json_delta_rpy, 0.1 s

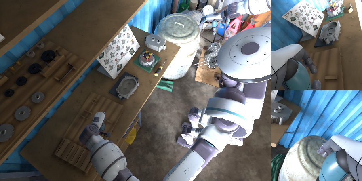R 299 -654 151, 0 0 -100, 94 -35 0, 119, tips 21 -14 152, 30 130 154, 6 130 155. L 693 433 112, 1 -1 -100, -49 87 -1, 10, tips 25 -37 133, 26 -80 136, 9 -54 92. Base. Camera 324 556 1185, 23 -37 -90, -89 -44 -5

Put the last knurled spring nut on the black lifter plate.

{"left": {"position": {"x": 1.6, "y": 18.8, "z": -11.5}}}
